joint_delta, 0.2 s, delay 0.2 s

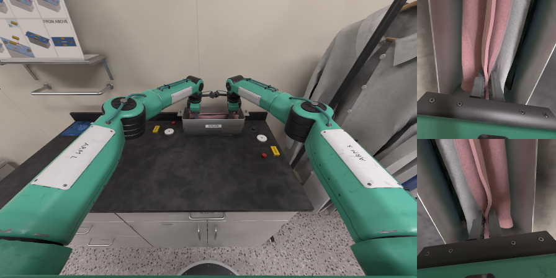R joints 92 8 -97 36 91 -78 -61, 850 -129 88, 19 -1 -98, 98 0 19, 9. L joints 94 0 -106 31 101 -76 -60, 844 71 86, 18 0 -98, -98 1 -18, 9. Torso joints 589. Base. Head 0 41. Camera 142 0 537, 75 0 -66, 0 -100 0

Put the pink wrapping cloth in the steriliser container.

R498499502497503492498496 L499502501506501495503496 B500500500
